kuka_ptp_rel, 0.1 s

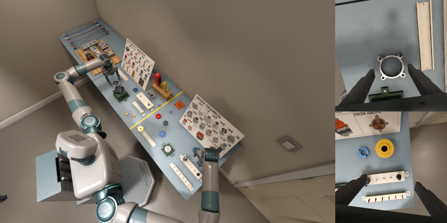R joints 101 43 -90 101 -80 96 -121, 603 -239 153, 0 0 -100, 0 -100 0, 128. L joints 76 108 -81 93 -85 85 -90, 287 778 48, 0 -1 -100, 96 26 0, 88. Torso joints 640. Base. Camera 345 -317 1173, 20 45 -87, 91 -42 -1

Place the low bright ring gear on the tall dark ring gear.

; hold
